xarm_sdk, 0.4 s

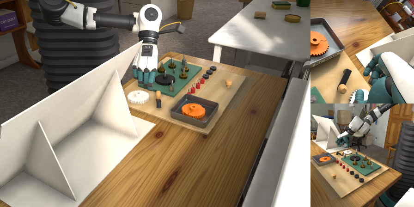R 321 -602 67, 1 -1 -100, -13 -99 1, 18, tips 17 24 106, 17 70 108, 6 43 74, -10 40 66, -21 39 59. Base. Camera 305 -1421 550, 3 83 -56, 100 -3 1
arm.set_servo_cartesian([321.0, -601.7, 67.1, 179.7, -0.7, -7.4])
arm.set_gripper_position(158)
arm.move_thumb(17.1, 23.9, 106.3)
arm.move_index(16.9, 70.0, 107.6)
arm.move_middle(6.3, 43.5, 74.1)
arm.move_ring(-9.7, 40.5, 65.7)
arm.move_little(-21.0, 38.7, 59.3)
base.move(0.0, 0.0, 0.0)

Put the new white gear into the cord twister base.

arm.set_servo_cartesian([274.3, -575.7, 65.6, 180.2, -0.1, -17.2])
arm.move_thumb(17.3, 23.1, 106.1)
arm.move_middle(6.3, 43.9, 73.8)
arm.move_ring(-9.8, 40.1, 66.1)
arm.move_little(-20.7, 38.7, 59.3)
base.move(-0.1, -0.1, 0.0)
